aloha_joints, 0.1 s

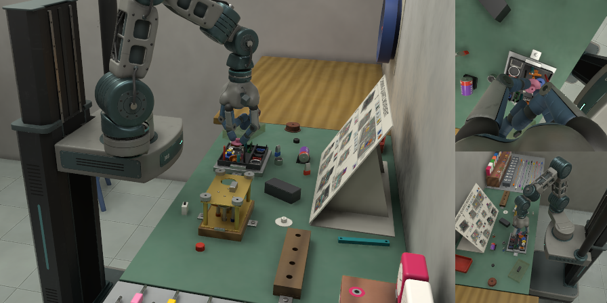R joints 66 -110 6 122 1 51 -114, 355 63 93, 1 0 -100, -92 39 -1, 14, tips 0 -14 156, -23 0 98, 0 19 157, -21 0 124. Torso joints 534. Base. Camera 650 -1205 617, -23 89 -40, 97 26 2
[1.150, -1.918, 0.100, 2.137, 0.013, 0.895, -1.981, 0.09, 0.000, -0.014, 0.156, -0.023, 0.000, 0.098, 0.000, 0.019, 0.157, -0.021, 0.000, 0.124, 0.534, 0.000, 0.000, 0.000]

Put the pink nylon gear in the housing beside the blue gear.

[1.102, -1.911, 0.162, 2.116, 0.006, 0.847, -1.970, 0.06, 0.000, -0.012, 0.156, -0.023, 0.000, 0.098, 0.000, 0.017, 0.156, -0.021, 0.000, 0.124, 0.534, 0.000, 0.000, 0.000]
